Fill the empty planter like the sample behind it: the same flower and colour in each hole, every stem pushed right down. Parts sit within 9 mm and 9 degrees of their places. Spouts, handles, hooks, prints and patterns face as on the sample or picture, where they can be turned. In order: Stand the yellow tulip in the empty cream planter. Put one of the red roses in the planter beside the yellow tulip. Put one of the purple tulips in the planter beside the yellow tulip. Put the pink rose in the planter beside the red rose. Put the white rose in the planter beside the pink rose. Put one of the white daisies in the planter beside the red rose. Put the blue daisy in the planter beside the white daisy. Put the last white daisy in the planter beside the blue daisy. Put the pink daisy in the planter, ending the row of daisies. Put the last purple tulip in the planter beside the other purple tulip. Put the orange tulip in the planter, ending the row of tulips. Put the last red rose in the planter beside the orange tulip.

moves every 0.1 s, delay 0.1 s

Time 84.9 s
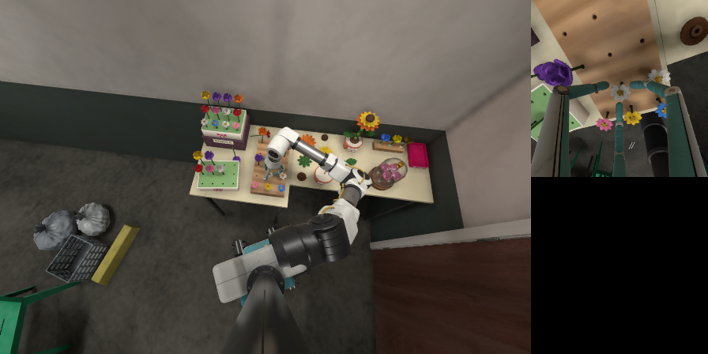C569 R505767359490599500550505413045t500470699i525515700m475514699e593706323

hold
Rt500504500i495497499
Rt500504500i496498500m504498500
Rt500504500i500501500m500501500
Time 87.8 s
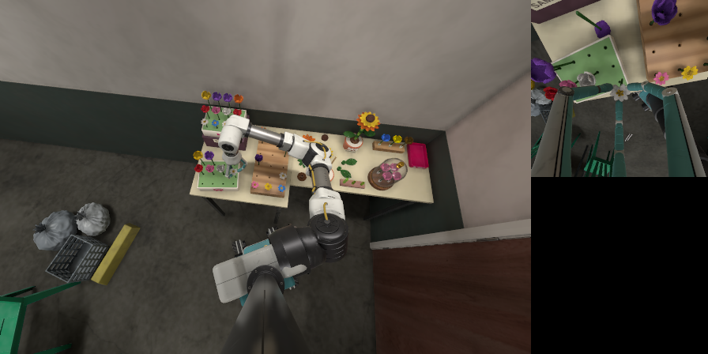C569 R457744354490600498562504421033t500478699i519512699m478511699e552694348

R431500490501497500500
R430502491501496500500
R431505490500495501500
R433506491500495501500
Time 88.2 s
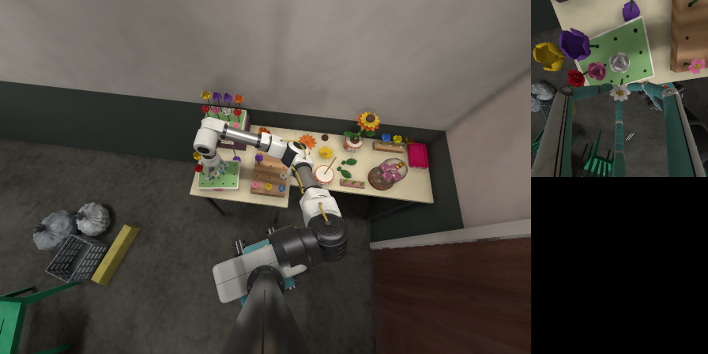C569 R435745351491600498565504424033t500478699i519512699m478511699e531693348

R441509492501495501500
R450511493501495501500
R465513495501496501500
R480511496501497501500
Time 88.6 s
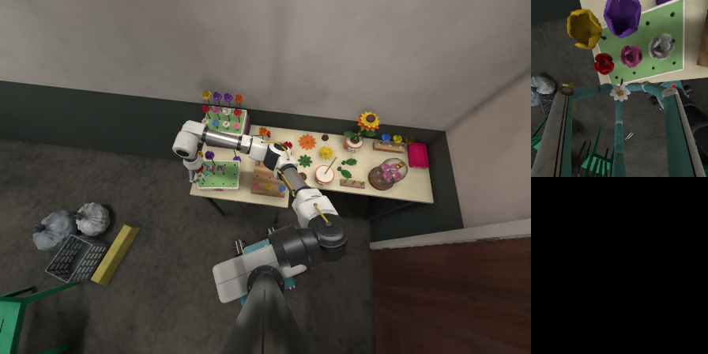C569 R416748349491600497569504428033t500478699i519512699m478511699e513690345

R491509498
R497506499t499508498m515493496
R499504499
R500502499
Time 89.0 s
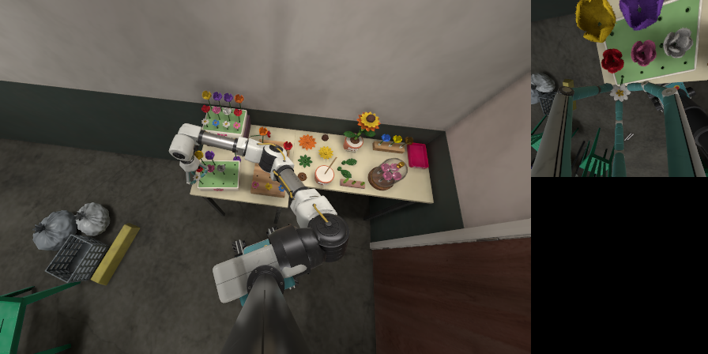C569 R413751349490599497571505429033t500478699i519512699m478512699e508690343

hold
hold
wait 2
R499502499
R499505500499500499500
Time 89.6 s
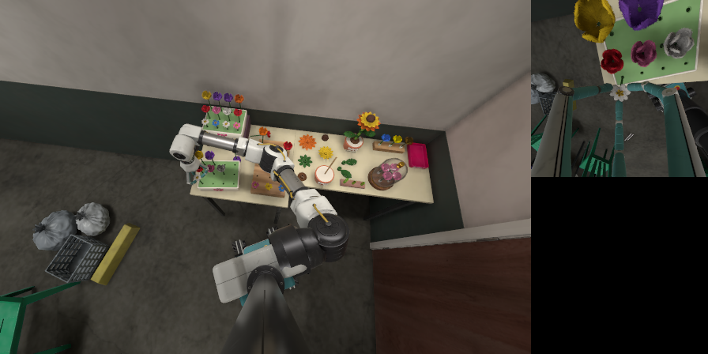C569 R413752349490599497571505429033t500478699i519512699m478512699e509691343

R499508500
R499508500e498506496
R499508499
R499507499
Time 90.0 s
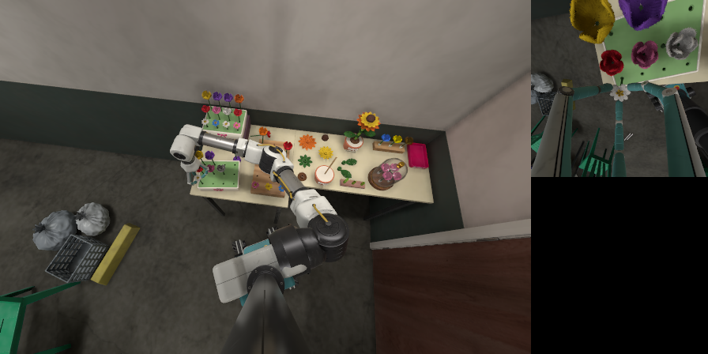C569 R413754349491600496571504429033t500478699i519512699m478512699e508691343

R499505498t499507498i486494496m516493495
hold
hold
hold
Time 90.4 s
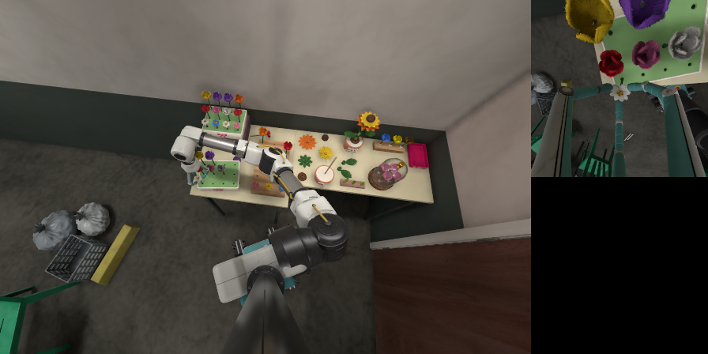C569 R413756349491600496571504429033t500479698i519512699m478512699e508693342

hold
R500500499
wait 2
R500505498t499508498i485493495m519491494
R500509498t499509498i484493495m520491494
R500513498t499509498
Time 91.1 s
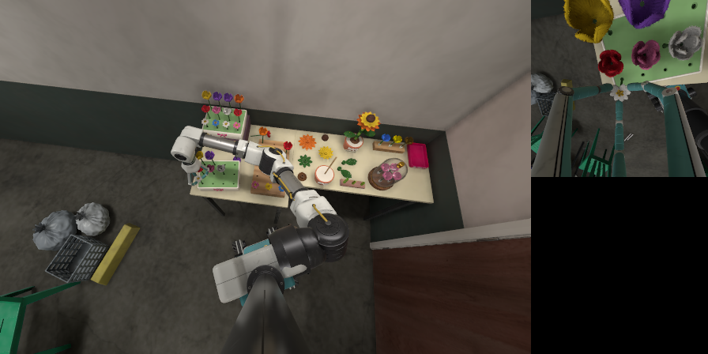C569 R413757349491600497571504429032t500479698i519512699m479512699e508693342

R500515499t499509498m518492494
R500516499
R500516499
R499515499
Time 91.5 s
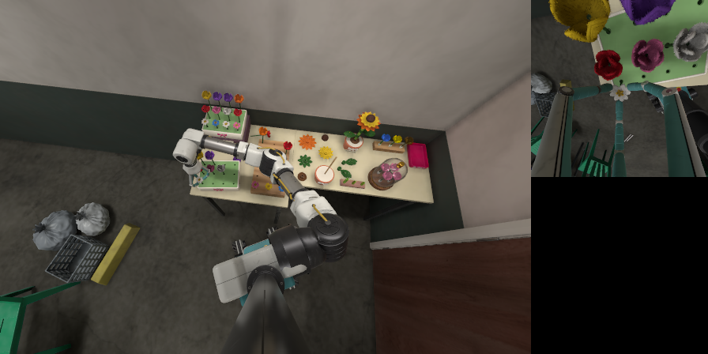C569 R413761349491600496571504429032t500479699i519512699m479512699e508695341

R500514499
R500511499
hold
hold
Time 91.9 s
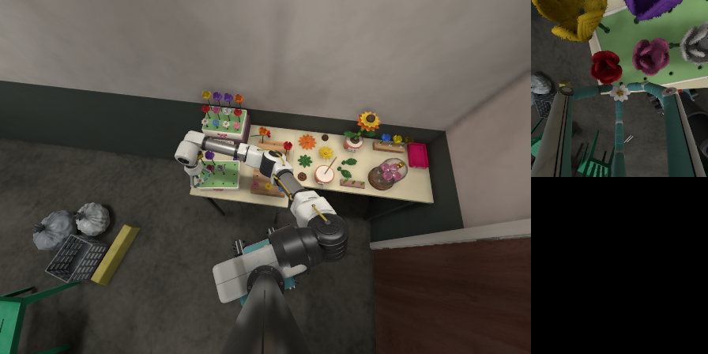C569 R413765350491599497571504429032t500479699i519512699m479512699e508696340

hold
R500503499t500504499i492497498m509496498
R500502499t500499500i500500501m500500501
Ri501500500m499500500
Rt500498500i502501500m499501500
Rt500498500m499501500
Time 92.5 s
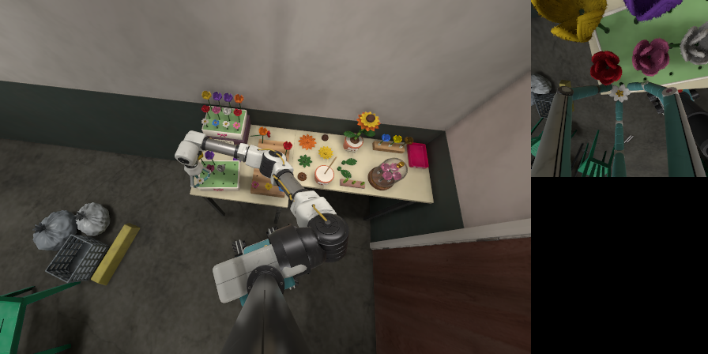C569 R413765350491600497571504429035t500477699i520512699m477512699e508696340

R499499498t500497500i503502500m498502500
Rt500491500i508504500m493504500
Rm494504500
Rt500493501i506503500
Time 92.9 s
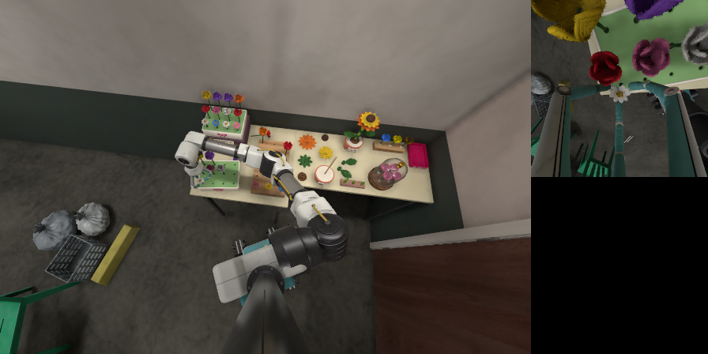C569 R413766349491600496571504429043t500473699i524514699m475514699e508697340

hold
R500498499
hold
R500498499
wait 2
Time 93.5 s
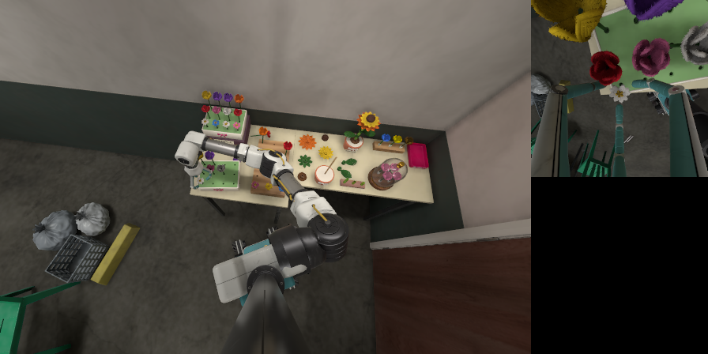C569 R413765349491600496571504429055t500466700i530517699m471517699e508696340

R500490499
R501480499
R502468500
R504462500500499500500
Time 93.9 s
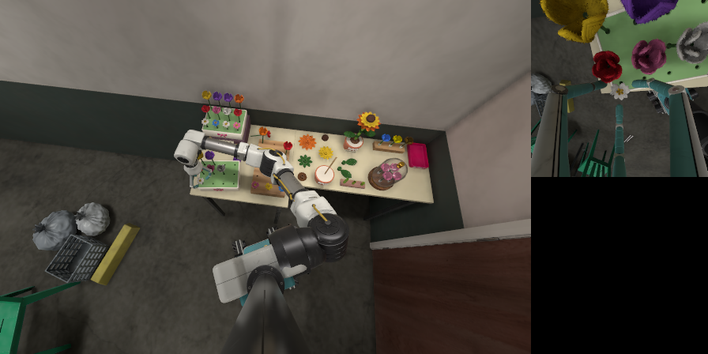C569 R413762349491599496571504429055t500466700i530517699m471517699e509695341

R507465500501494499500
R511473498502488499500
R522480496503482498500
R535484495503478497500
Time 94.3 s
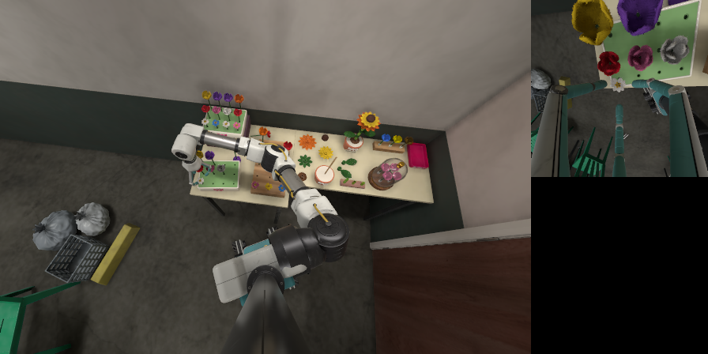C569 R416751350491600497576505435055t500466700i530517699m471517699e510691344

R549486493503477497500e539500513
R559488492502477497500
R564490491502479497500
R567492491502480496500e557492513
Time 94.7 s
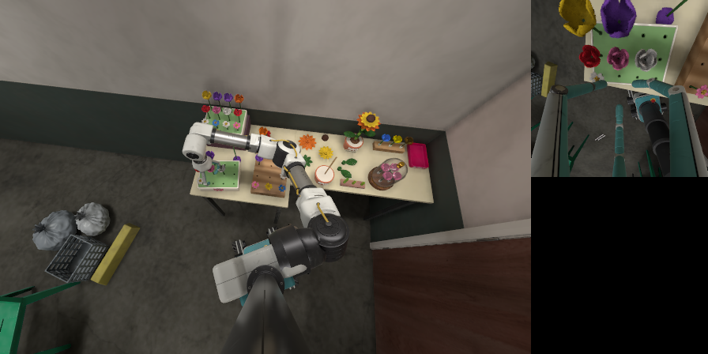C569 R432747348494600499590505457055t500466700i530517699m471517699e522690348

R567494491501481496500e559485513
R568495491501482496500e560484510
R568496490500483497500
R568497490500484497500
